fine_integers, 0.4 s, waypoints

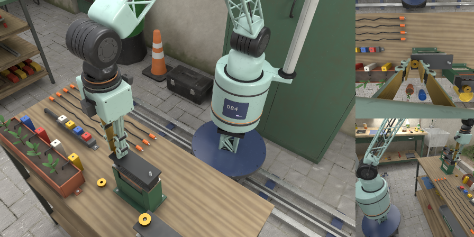R 794 -291 1055, 0 0 -100, 48 87 0, 28. Base. Camera 1239 35 1695, -67 -21 -71, -30 95 0
79387,-29148,105479,7854,30374,-48,2802,0,0,0

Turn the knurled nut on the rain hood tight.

79360,-29036,105482,17281,26222,-36,1584,5,2,1
